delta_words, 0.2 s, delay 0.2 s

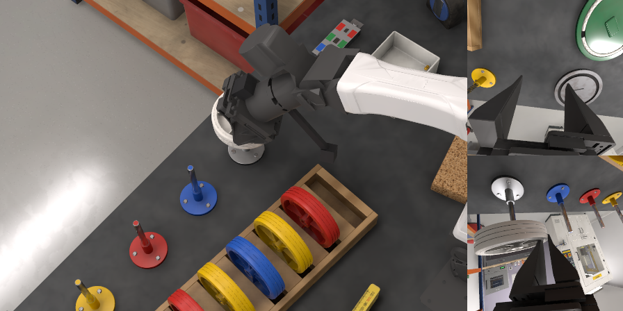R -71 1063 610, -70 71 8, -21 -10 -97, 10. L -360 1082 212, 1 100 -5, -65 -3 -76, 75. Camera 1996, -7 88 48, 100 8 0

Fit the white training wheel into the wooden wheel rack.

R right 1 up 3 tipaway 0 close 10
